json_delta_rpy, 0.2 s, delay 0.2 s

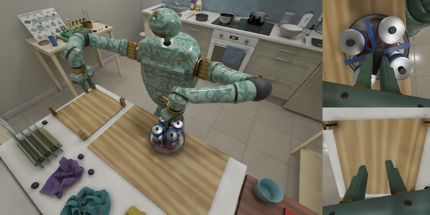R 433 -317 239, 0 0 -100, 100 8 0, 32. L 399 166 186, -7 -23 -97, -88 47 -5, 14. Base. Camera 808 335 773, -60 -31 -74, -46 89 0

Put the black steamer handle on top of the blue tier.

{"left": {"position": {"x": -0.2, "y": 0.1, "z": -5.7}, "grip": 0.00}}
